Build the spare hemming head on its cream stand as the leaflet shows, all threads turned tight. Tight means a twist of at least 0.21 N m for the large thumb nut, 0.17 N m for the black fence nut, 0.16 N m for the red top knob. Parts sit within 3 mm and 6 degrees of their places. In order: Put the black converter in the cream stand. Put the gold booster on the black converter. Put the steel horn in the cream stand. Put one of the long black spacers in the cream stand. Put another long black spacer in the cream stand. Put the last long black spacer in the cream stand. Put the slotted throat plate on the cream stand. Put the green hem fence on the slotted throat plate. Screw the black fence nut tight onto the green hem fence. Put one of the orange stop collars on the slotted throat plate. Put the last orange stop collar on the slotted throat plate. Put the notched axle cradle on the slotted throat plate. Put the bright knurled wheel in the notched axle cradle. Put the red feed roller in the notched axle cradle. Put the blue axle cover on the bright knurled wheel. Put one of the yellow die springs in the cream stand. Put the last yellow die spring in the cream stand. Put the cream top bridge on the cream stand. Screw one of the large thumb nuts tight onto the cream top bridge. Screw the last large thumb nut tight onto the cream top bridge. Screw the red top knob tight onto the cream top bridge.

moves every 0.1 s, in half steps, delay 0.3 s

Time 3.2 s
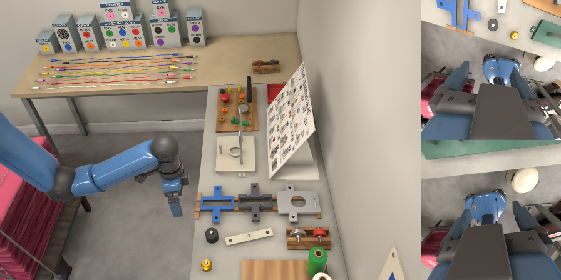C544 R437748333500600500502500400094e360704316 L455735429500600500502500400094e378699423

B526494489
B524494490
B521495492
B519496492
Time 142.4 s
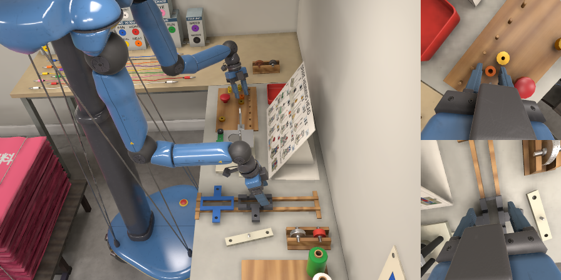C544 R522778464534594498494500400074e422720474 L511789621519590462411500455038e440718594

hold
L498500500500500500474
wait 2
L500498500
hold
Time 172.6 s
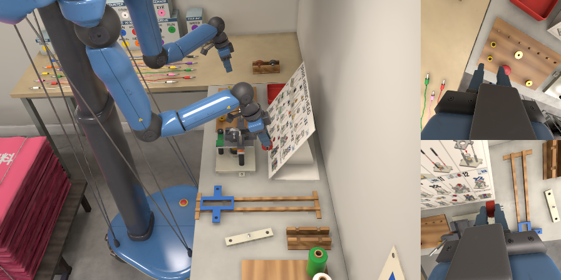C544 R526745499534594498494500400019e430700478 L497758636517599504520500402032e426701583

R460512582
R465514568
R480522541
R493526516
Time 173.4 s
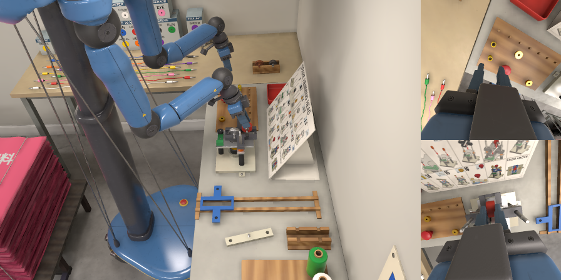C544 R512753529534594498494500400019e428700482 L497758636517599504520500402032e426701583

hold
R500504500
R498510500
R498514500
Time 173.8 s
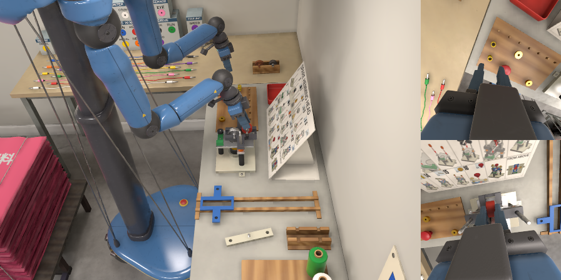C544 R512753529534594498494500400019e428700482 L497758636517599504520500402032e426701583

R500514500
R500514500
R500514500
R500514500
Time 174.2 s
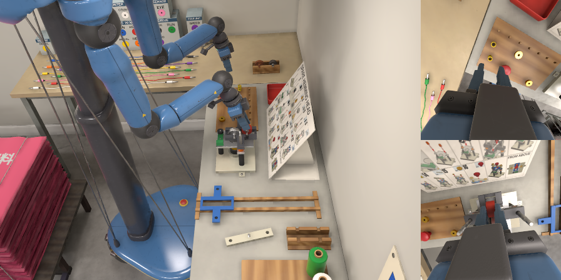C544 R511755529534594498494500400019e428700482 L497758636517599504520500402032e426701583

R500512498
hold
R498502500
R498500500
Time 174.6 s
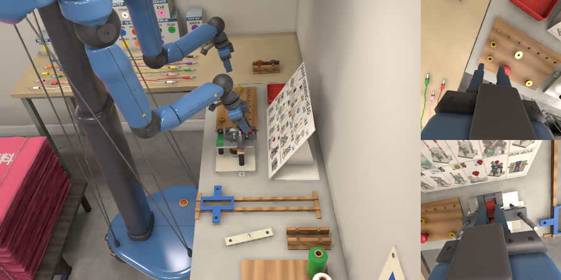C544 R511758529534594498494500400019e428700482 L497758636517599504520500402032e426701583

hold
R500500500500498500540
R500500500500500500540
R500500500500500500540
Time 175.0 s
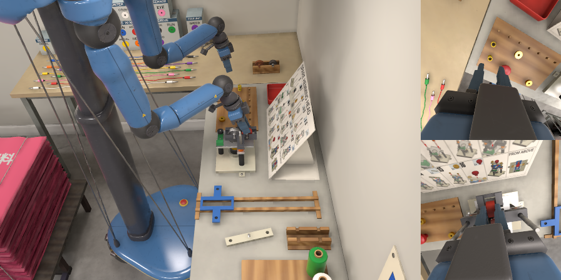C544 R511759529534594498494500400019e428700482 L497758636517599504520500402032e426701583

R500500500500500500540
R498500500500500500540
R500500500500500500540
R500500500500500500526
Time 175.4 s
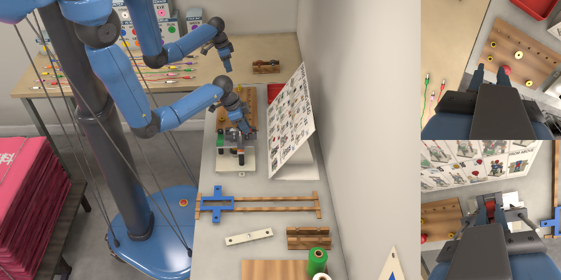C544 R512759529534594498494500400019e428700482 L497758636517599504520500402032e426701583

hold
hold
hold
R500496500
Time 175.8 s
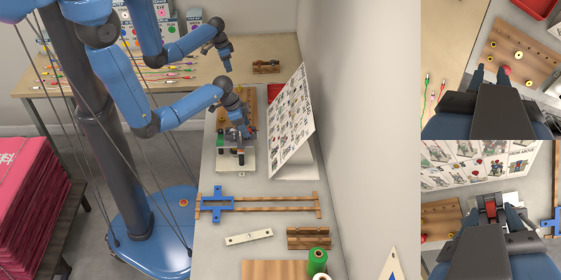C544 R511759529534594498494500400063e428700482 L497758636517599504520500402032e426701583

R494478500
R490454500500500502500
R492434496500500504500
R494420490500500504500
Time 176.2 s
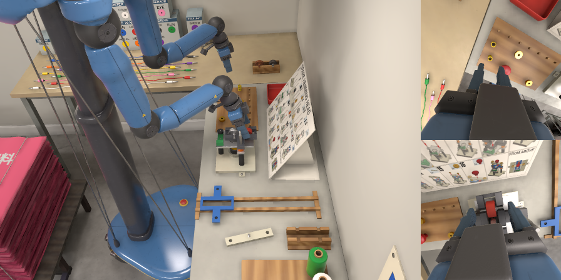C544 R511759529534594498494500400073e428700482 L497758636517599504520500402032e426701583

R489416472500500508500
R484420453500500510500
R477440431501500512500
R468462413501500514500
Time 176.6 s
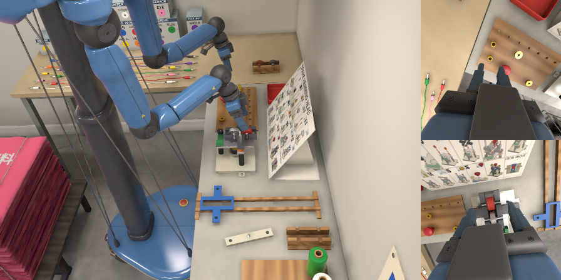C544 R510746528533595498494500400073e427700481 L497758636517599504520500402032e426701583

R464488403499500514500
R466510403499502512500
R468532407501502512500
R468550415501500512500
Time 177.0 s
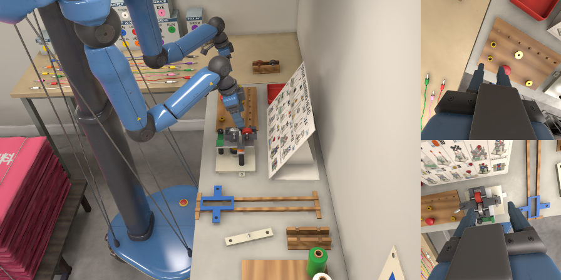C544 R504732514524597500494501400073e424701478 L498758636517599504520500402032e426701583

R473564423499500512500
R475572431498500510500
R477578437498500508500
R477582441498500508500
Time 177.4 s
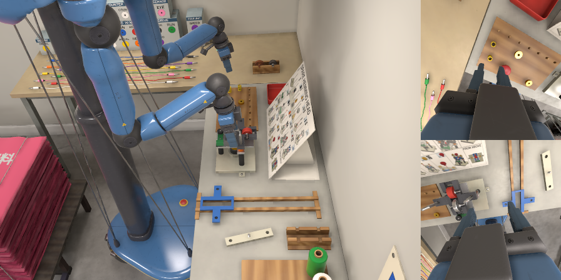C544 R497738494515599500494501400073e414701473 L497758636517598504520500402032e426701583

R477582443500500508500
R479582443500500508500
R480582445498500508500
R482578451498500508500
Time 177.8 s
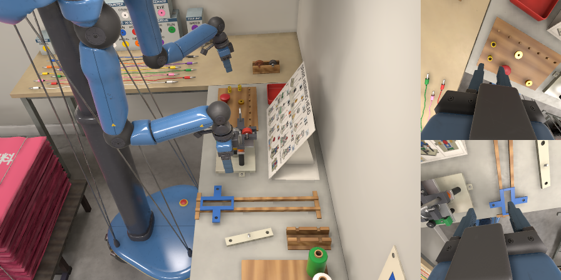C544 R492755480508600500494500400073e408700474 L497758636517599504520500402032e426701583

R487562467
R493544482500502502500
R498522494
hold
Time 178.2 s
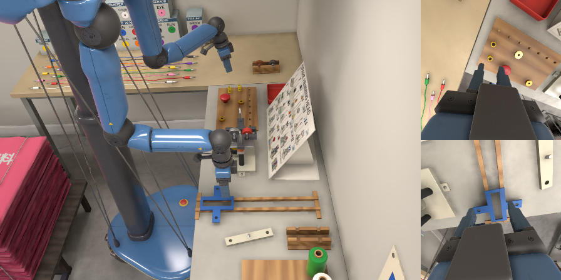C544 R487773468501600500494500400073e408700475 L497758636517599504520500402032e426701583

R500500500
hold
R500502500
R498514500
